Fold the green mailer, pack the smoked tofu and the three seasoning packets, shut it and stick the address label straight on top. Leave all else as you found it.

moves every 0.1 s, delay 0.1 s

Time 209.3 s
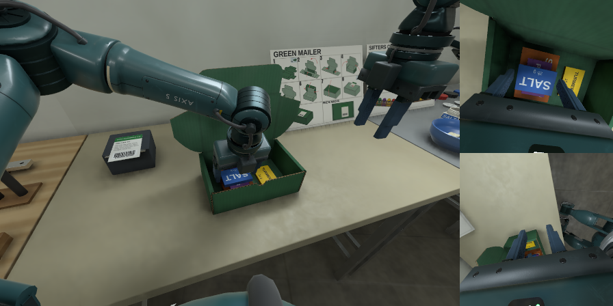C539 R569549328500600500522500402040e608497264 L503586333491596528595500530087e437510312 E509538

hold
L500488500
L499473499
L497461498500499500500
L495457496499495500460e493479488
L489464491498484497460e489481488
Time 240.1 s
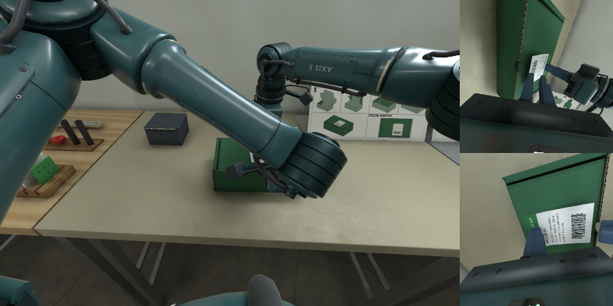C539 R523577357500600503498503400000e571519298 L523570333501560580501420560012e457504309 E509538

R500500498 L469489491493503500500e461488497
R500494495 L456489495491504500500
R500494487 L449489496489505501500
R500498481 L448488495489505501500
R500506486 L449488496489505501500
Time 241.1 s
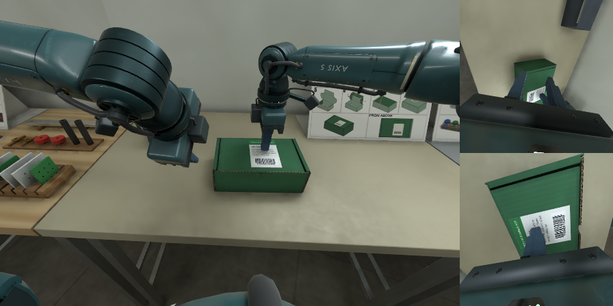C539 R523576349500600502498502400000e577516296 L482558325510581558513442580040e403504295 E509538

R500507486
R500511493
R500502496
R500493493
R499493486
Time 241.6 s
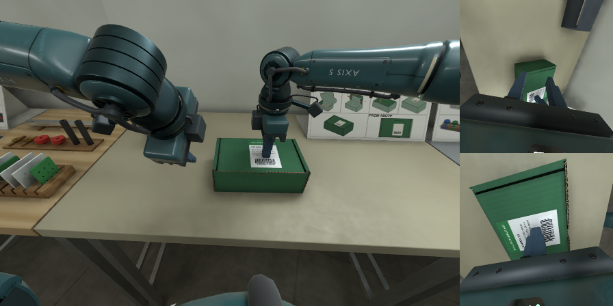C539 R523578343500600502498502400000e581515294 L481558325510582557513442580040e401505295 E509538

R499499480
R500507485
R500510493
R500498497
R502483498500500500500
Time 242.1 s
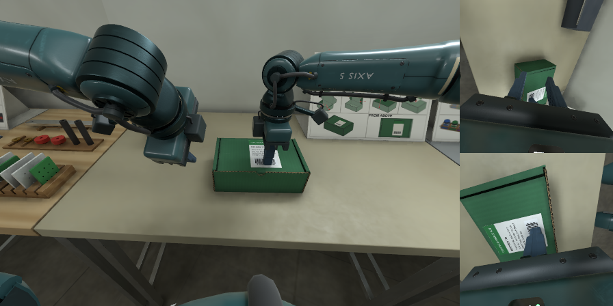C539 R523578336500600502498502400000e585514292 L481558325510582557513442581040e401505295 E509538

R512474496502499502500e514487488
R524474491504497505540e531488479
R538476487506495508500
R546478484507493510500 L501500500
R549480482507493510500
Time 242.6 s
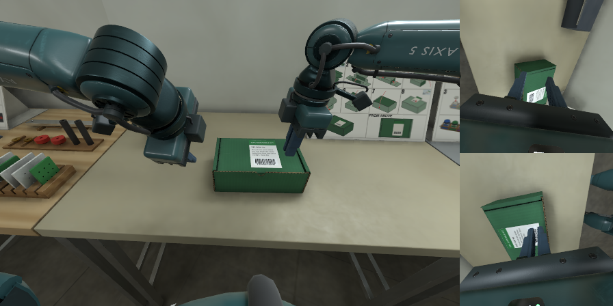C539 R536565331491599509503509401011e598509283 L481558325510582557513442581040e401505295 E509538

R547481483507494509500
R536485487506495508500
R524490491503496505500
R512495495501498502500
hold
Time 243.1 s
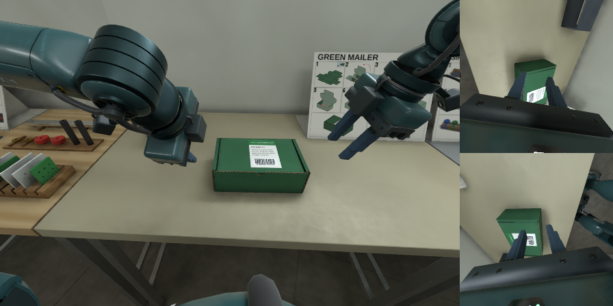C539 R555557325476595518510521403040e621516263 L481558325510582557513442580040e401505295 E509538

hold
hold
hold
hold
hold
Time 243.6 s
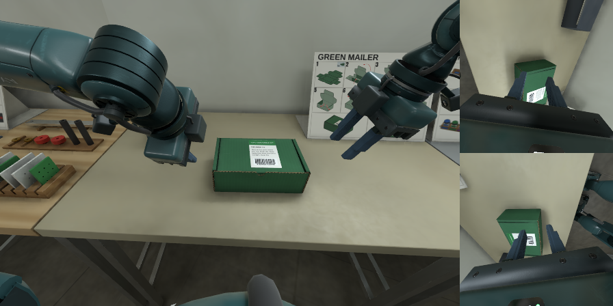C539 R555557324475595518511521403040e621517262 L481558325510582557513442581040e401505295 E509538

hold
hold
hold
hold
hold
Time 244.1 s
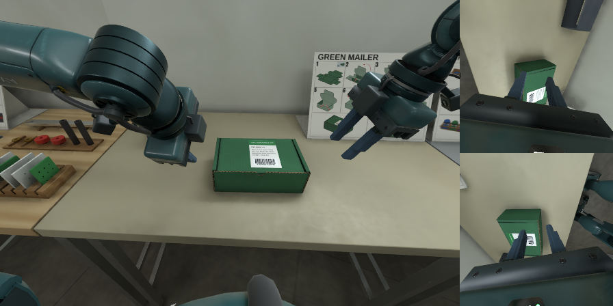C539 R555557324475595518510521403040e621517262 L481558325510582557513442580040e401505295 E509538

done
